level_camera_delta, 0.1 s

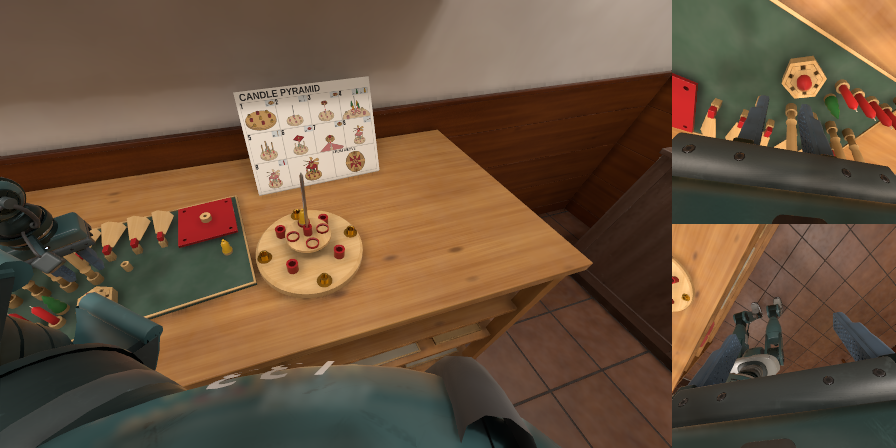R 402 25 138, 0 100 0, 92 0 -39, 110. L -489 438 303, -10 99 13, -81 0 -59, 36. Base. Head 23 46. Camera 559, 0 72 70, 100 0 0

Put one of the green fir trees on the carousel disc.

R500500500 L446506476505505504500 E499500
